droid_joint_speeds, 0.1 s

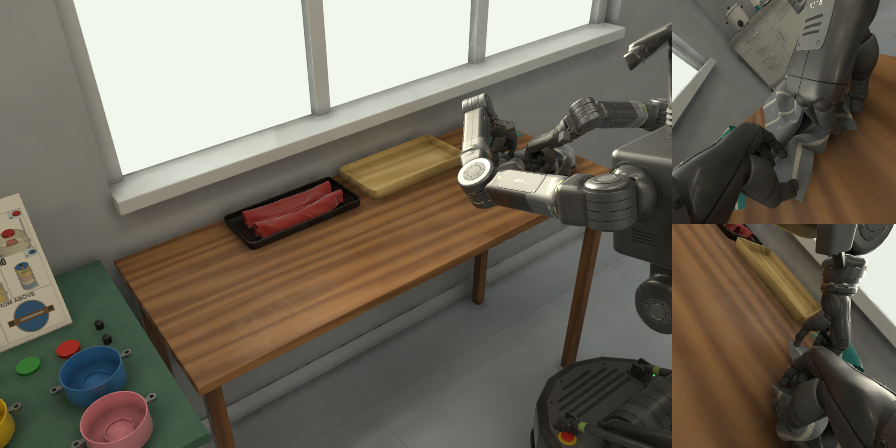R joints 83 37 -70 124 48 -87 60, 482 -67 25, 0 0 -100, 94 34 0, 11, tips 15 28 124, 16 64 125, 6 43 74, -10 40 66, -21 39 59. L joints 86 8 -60 62 87 -77 -43, 600 -54 22, 0 -1 -100, -3 100 -1, 20, tips 15 -22 124, 15 -71 125, 7 -44 74, -10 -40 66, -21 -39 59. Torso joints 146. Base. Camera -542 1259 937, 71 -44 -55, -56 -82 -6

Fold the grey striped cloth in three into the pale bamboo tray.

[0.00, 0.00, 0.00, 0.00, 0.00, 0.00, 0.00, 0.90, 0.000, 0.000, 0.000, 0.002, -0.022, -0.004, 0.000, 0.000, 0.000, 0.000, 0.000, 0.000, 0.000, 0.000, 0.000, 0.00, 0.00, 0.00, 0.00, 0.00, 0.00, 0.00, 0.79, 0.000, 0.000, 0.000, 0.000, 0.000, 0.000, 0.000, 0.000, 0.000, 0.000, 0.000, 0.000, 0.000, 0.000, 0.000, 0.000, 0.000, 0.000, 0.00]
